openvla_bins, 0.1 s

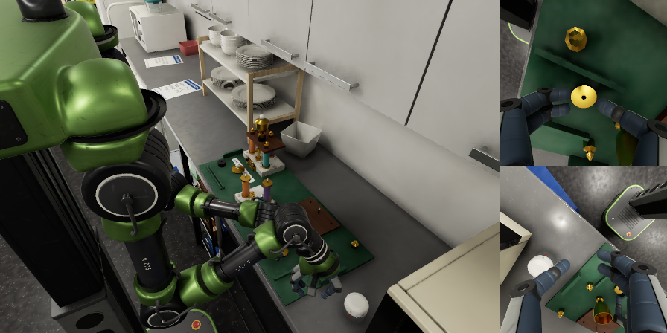R 159 313 754, 1 79 61, -95 -18 24, 40, tips 0 -29 146, 12 28 147, -12 28 147. L 108 277 991, 3 77 64, 67 -48 56, 33, tips 0 26 130, 12 -24 130, -12 -24 130. Base. Camera 1856, -1 -78 -62

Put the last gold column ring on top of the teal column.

128 128 128 128 128 128 82 128 128 128 128 128 128 128 128 128 128 128 128 128 127 128 66 128 128 128 128 128 128 128 128 128 128 128 128
